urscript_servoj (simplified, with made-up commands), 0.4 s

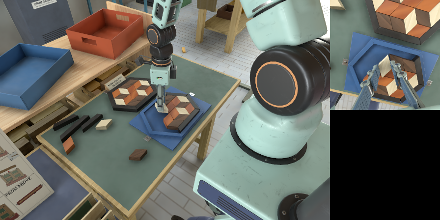R joints 23 43 6 122 -12 16 -39, 405 -122 772, 0 1 -100, 51 -86 -1, 33. Torso joints 365. Base. Camera 28 350 1343, 43 -56 -71, -79 -61 0
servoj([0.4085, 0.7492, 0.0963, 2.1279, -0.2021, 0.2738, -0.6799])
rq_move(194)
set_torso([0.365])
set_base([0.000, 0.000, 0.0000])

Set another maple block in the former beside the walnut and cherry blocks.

servoj([0.4093, 0.7775, 0.0880, 2.1215, -0.2082, 0.2510, -0.6815])
rq_move(201)
